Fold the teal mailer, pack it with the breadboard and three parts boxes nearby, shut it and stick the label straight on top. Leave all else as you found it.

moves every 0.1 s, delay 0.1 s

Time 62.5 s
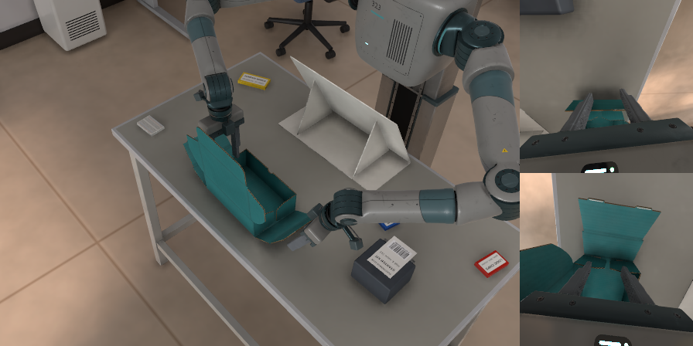C549 R473807528504600491577503564071e455718614 L526806459464589529438500422065e633728436

L477477537499480498500
L475485540499479498500
L473491541499479497500e459494506
L474500540500480497500
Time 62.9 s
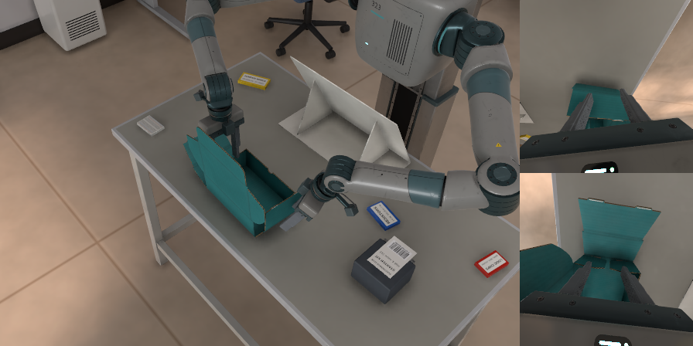C549 R473807528504600491577503564071e455718614 L519798471461590519456500410065e626724436

L477508538501480496500
L484515530505480496500
L490518523509480495500
L494517516515485495500
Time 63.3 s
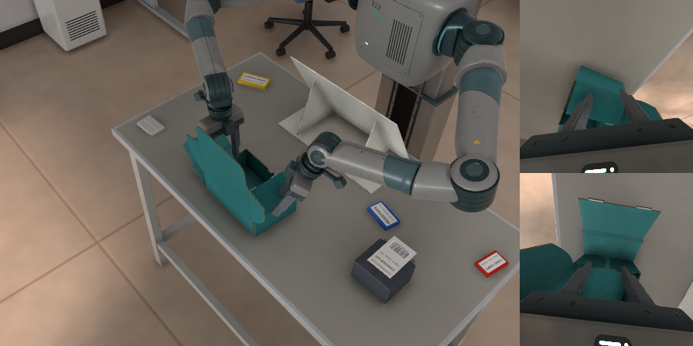C549 R473807528504600491577503564071e455718614 L512800483461592511481503402064e612727439

L495516512519490495500
L496511507516495496500
L498507504
hold
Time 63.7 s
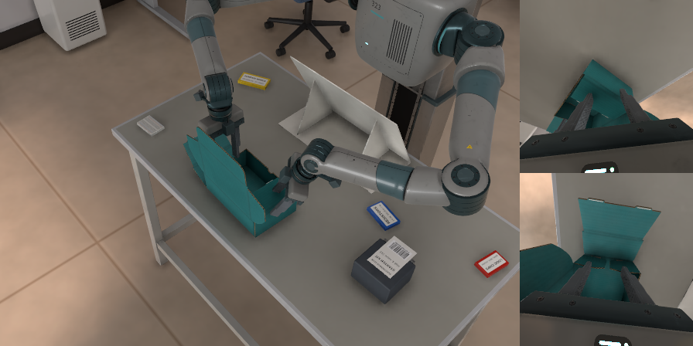C549 R473807528504600491577503564071e455718614 L510804487464591522492520402065e611731440

hold
hold
hold
L498502502493500503500
